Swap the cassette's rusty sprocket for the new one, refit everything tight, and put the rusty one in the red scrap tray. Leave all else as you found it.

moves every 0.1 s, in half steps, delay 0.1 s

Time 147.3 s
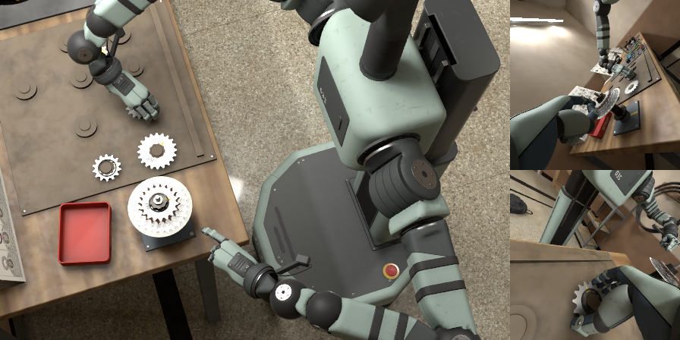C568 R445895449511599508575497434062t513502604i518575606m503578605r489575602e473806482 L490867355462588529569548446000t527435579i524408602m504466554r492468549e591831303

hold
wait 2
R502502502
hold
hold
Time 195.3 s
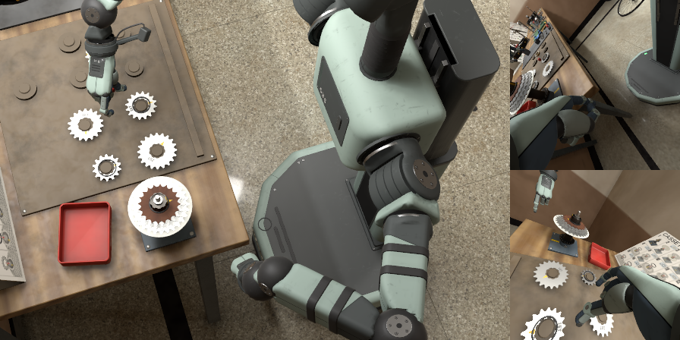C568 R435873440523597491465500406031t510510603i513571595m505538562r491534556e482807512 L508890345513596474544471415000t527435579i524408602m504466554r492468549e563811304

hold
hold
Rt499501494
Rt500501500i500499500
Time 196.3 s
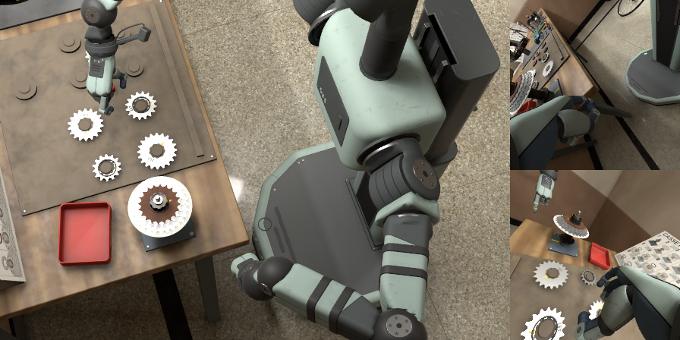C568 R435873440523597491465500406031t513509591i513569591m505537562r492534555e482807512 L508890345513596474544471415000t527435579i524408602m504466554r492468549e563811304

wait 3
B494500500
B482500500
B470500500
B460500500
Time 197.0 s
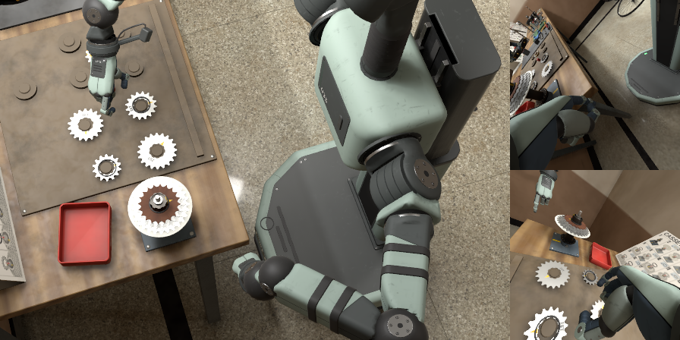C568 R439874441524597491465500406031t513509591i513569591m505537562r492534555e489807515 L511891346514596474544470415000t527435579i524408602m504466554r492468549e570811306

B450500501
B443500501
B439500501
B437500500
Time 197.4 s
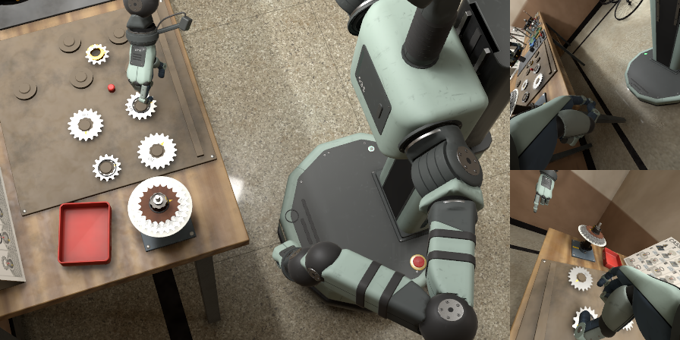C568 R462873448523597491465500406031t513509591i513569591m505537562r492534555e512807522 L534890353513596474544471415000t527435579i524408602m504466554r492468549e593811314

B436500500
B440500501
B446500501
B454500500
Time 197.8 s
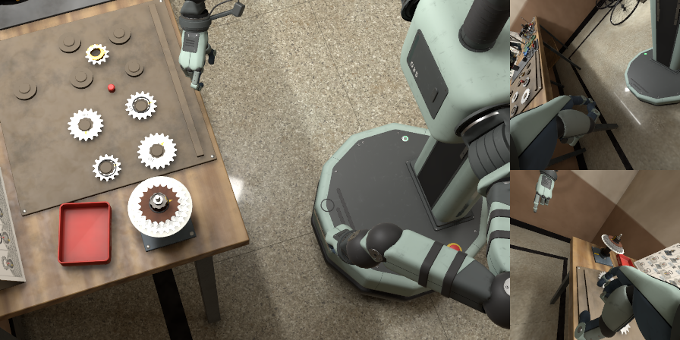C568 R485873455523597491465500406031t513509591i513569591m505537562r492534555e531807528 L558890361513596474545471415000t527435579i524408602m504466554r492468549e613811320

B463500500
B474500500
B486500500
hold
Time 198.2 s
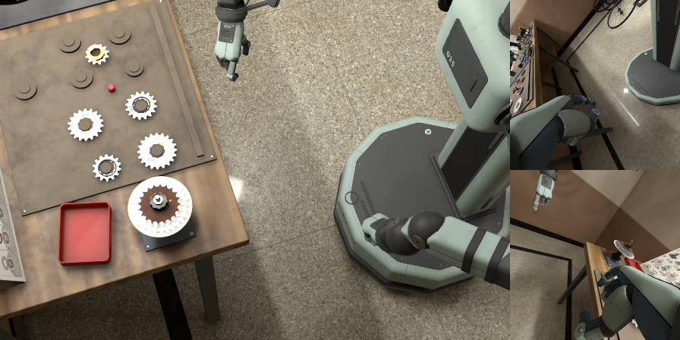C568 R502873460523597491465500406031t513509591i513569591m505537562r492534555e548807533 L575890366513596474545471415000t527435579i524408602m504466554r492468549e630811326

hold
hold
hold
hold
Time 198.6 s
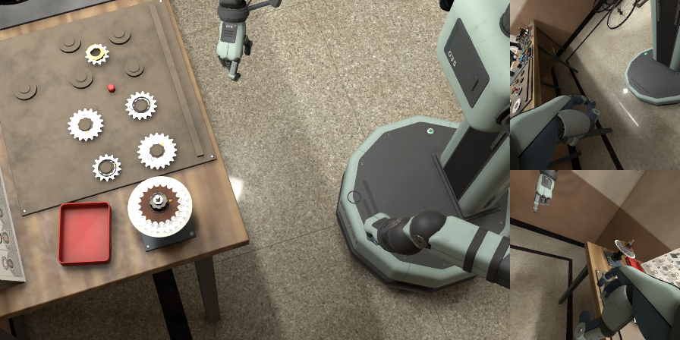C568 R501873460523597491465500406031t513509591i513569591m505537562r492534555e548807533 L574891366514596474544471415000t527435579i524408602m504466554r492468549e630811326

hold
hold
hold
hold
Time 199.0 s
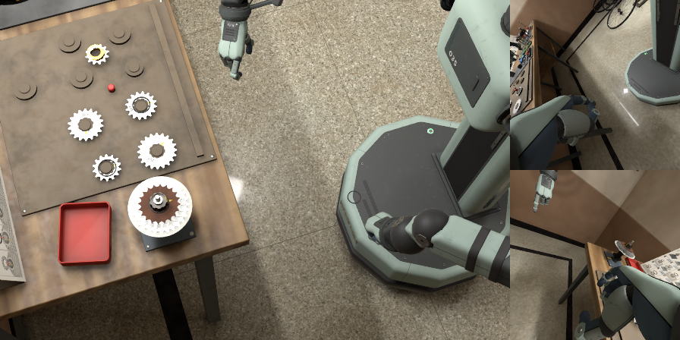C568 R502873460523597491465500406031t513509591i513569591m505537562r492534555e548807533 L575890366513596474545471415000t527435579i524408602m504466554r492468549e630811326

R502502502 L502502502
R504510501e498512498 L504510501e498512500
R502520502e498524498 L502520502e498524500
R502528500e499532496 L500528500e498530500
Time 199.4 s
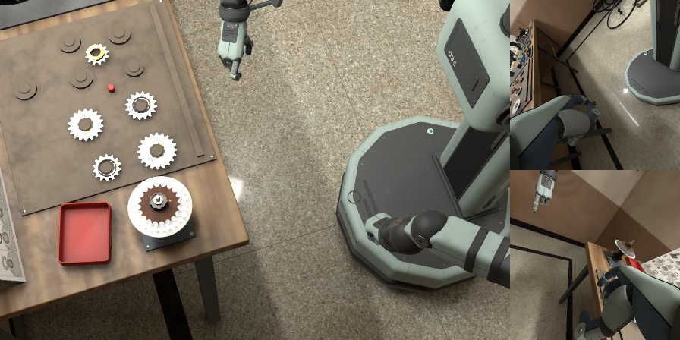C568 R502875460523597491465500406031t513509591i513569591m505537562r492534555e548810533 L575892366513596474545471415000t527435579i524408602m504466554r492468549e630814326

R502536500e499538496 L500536500e498536500
R502542502e498544498 L502542500e498542500
R502548502e495546497 L502548502e496544501
R502552502e495546497 L502552502e494544501
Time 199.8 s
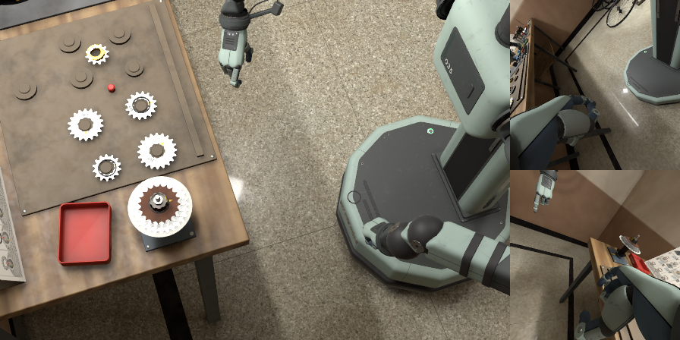C568 R502884460523597491465500406031t513509591i513569591m505537562r492534555e548819533 L574901366513596474545471415000t527435579i524408602m504466554r492468549e630823326

R502546500e497546496 L502548500e496544501
R500542500e497544496 L502542500e498542500
R502542502e497544496 L502542500e498542500
R502542502e498544498 L502542502e496542501
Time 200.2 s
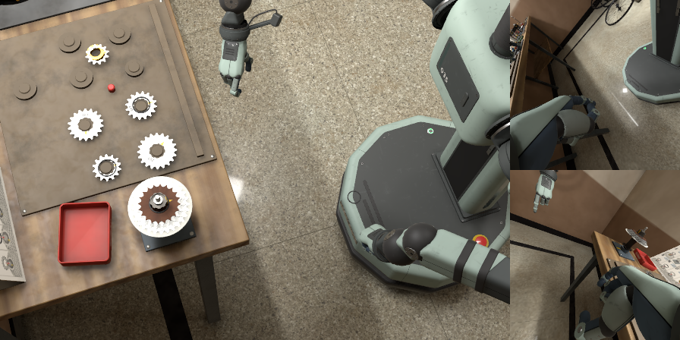C568 R502894460523597491465500406031t513509591i513569591m505537562r492534555e548829533 L575912366513596474545471415000t527435579i524408602m504466554r492468549e630833326

R502538500e498540498 L502538502e496540501
R502536500e497538496 L502534500e498538500
R502534502e499538496 L500534500e498538500
R502538502e500542498 L500538502e496540501
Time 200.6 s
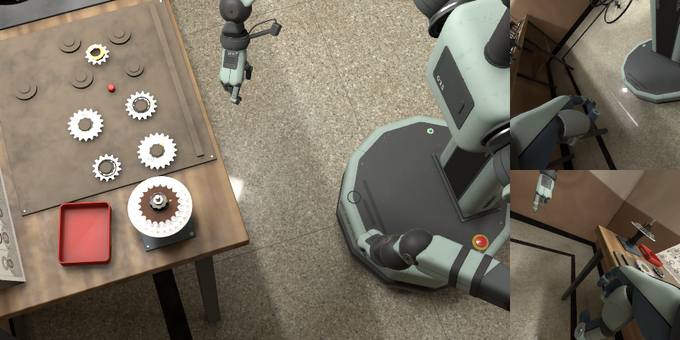C568 R502903460523597491465500406031t513509591i513569591m505537562r492534555e548838533 L575921366514596474545471415000t527435579i524408602m504466554r492468549e630842325

R502540500e497542496 L502540502e498540500
R502536500e497540496 L502538500e498538500
R502538502e497540496 L502540500e496538501
R502538502e498540498 L502538502e496538501
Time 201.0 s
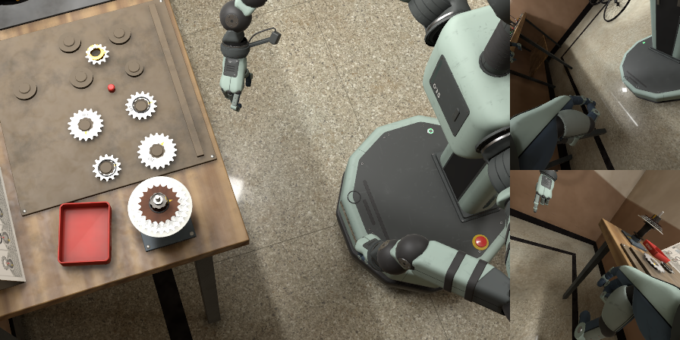C568 R502912460523597491465500406031t513509591i513569591m505537562r492534555e548847533 L575929366513596474545471415000t527435579i524408602m504466554r492468549e629850325

R502538502e497538496 L500536502e496538501
R500534500e499536496 L500534500e498538500
R502536500e499540496 L502538500e498540500
R502538500e498542498 L502538500e498540500
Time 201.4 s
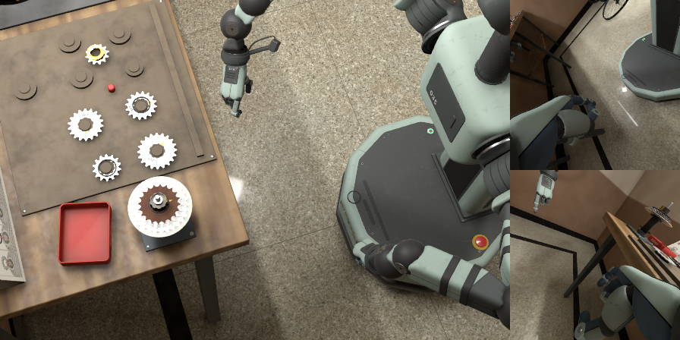C568 R502920460523597491465500406031t513509591i513569591m505537562r492534555e548855533 L574938366513596474545471415000t527435579i524408602m504466554r492468549e629859326

R502540502e498540498 L502538502e498538500
R500538502e498538498 L500538502e498538500
R502538500e497540496 L500538500e498538500
R502538500e497540496 L502538500e498538500
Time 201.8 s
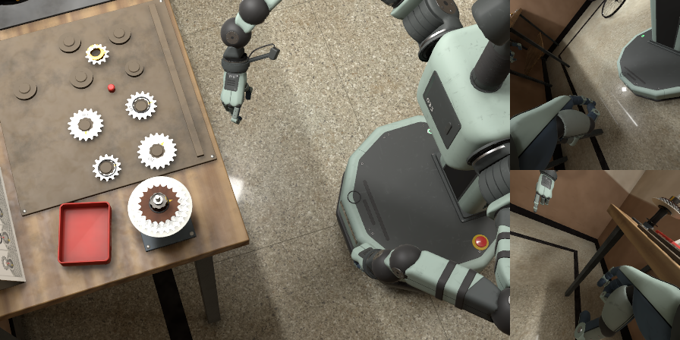C568 R502929460523597491465500406031t513509591i513569591m505537562r492534555e548864533 L574947366513596474545471415000t527435579i524408602m504466554r492468549e629868326

R502534500e500538498 L502536500e498536500
R502536502e500540498 L502536502e498538500
R502536502e500542498 L502536502e498540500
R500532500e500540498 L502532500e500540500
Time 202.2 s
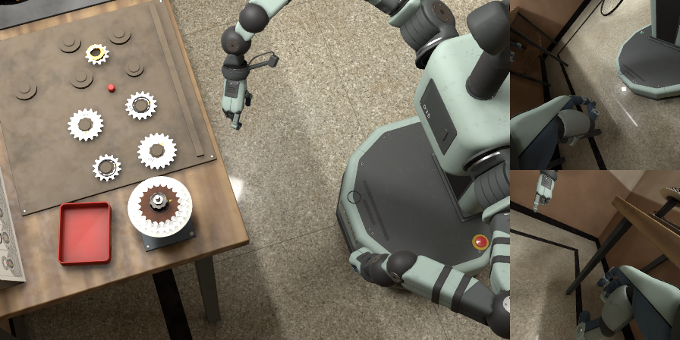C568 R502938460523597491465500406031t513509591i513569591m505537562r492534555e548873533 L575955366513596474545471415000t527435579i524408602m504466554r492468549e630876326

R500524500e500532498 L500524500e500534500
R502516502e500520498 L500516500e498520500
Re500510498 L502508500e498508500
hold
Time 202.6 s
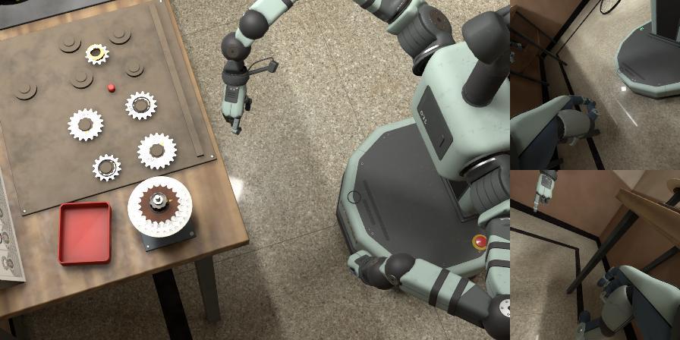C568 R502943460523597491465500406031t513509591i513569591m505537562r492534555e548877533 L574960366513596474545471415000t527435579i524408602m504466554r492468549e630881326

R502500500 L502500502
hold
hold
hold
R518516499500498500500
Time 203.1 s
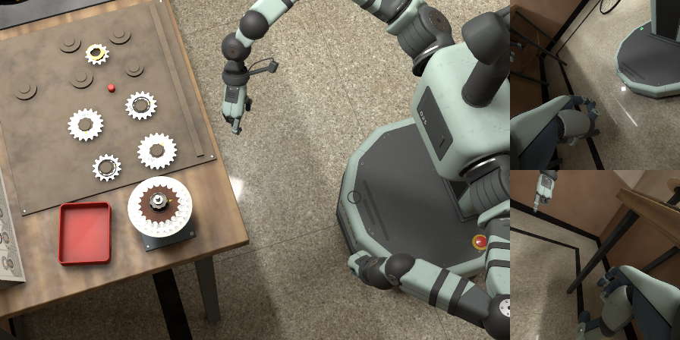C568 R502943460523597491465500406031t513509591i513569591m505537562r492534555e548877533 L575960366513596474545471415000t527435579i524408602m504466554r492468549e630881326

R538534496500496500500
R554550493500496500500
R565562491500494500500
R570568493500492500500
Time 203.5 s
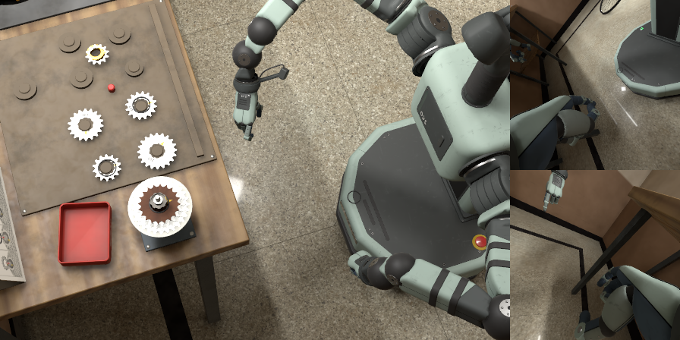C568 R513953459524597492469500405031t513509591i513569591m505537562r492534555e549881537 L575960366513596474545471415000t527435579i524408602m504466554r492468549e630881326

R572568492500492500500
R573568490500492500500
R573570490498492500500
R574570492498494500500
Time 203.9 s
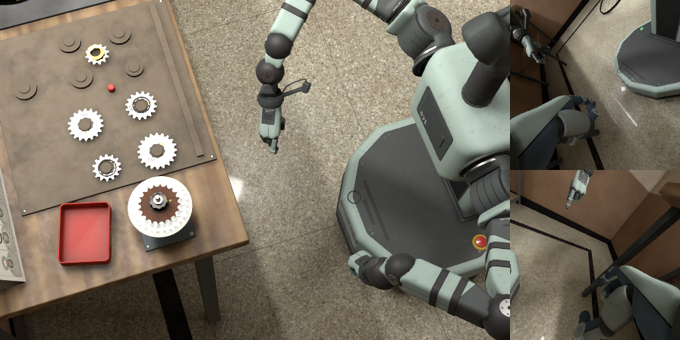C568 R527967457524597494474500403031t513509591i513569591m505537562r492534555e549886538 L575960366513596474545471415000t527435579i524408602m504466554r492468549e630881326

R574568492500494500500
R573568490500492500500e489542492
R573570490500492500500
R571568490500492500500
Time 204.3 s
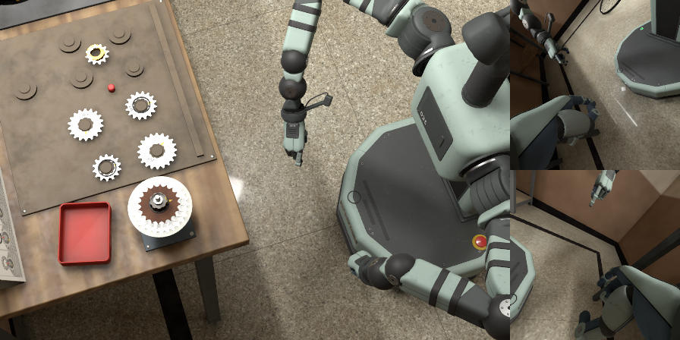C568 R545984455524597495480500402031t513509591i513569591m505537562r492534555e546896537 L575960366513596474545471415000t527435579i524408602m504466554r492468549e630882326

R573568490500492500500
R573568490498492500500
R573570490498492500500
R573568490500494500500
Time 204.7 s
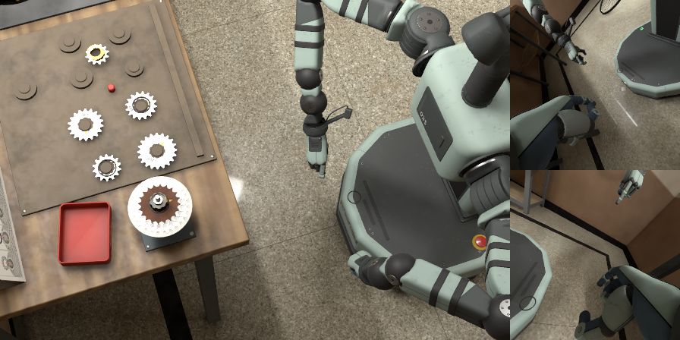C568 R561999452525597496486500401031t513509591i513569591m505537562r492534555e543907531 L575960366513596474545471415000t527435579i524408602m504466554r492468549e630882326

R573568490500494500500
R574570492500492500500e501570471
R568570493500492502500e507572470
R558568493498494502500e511568470
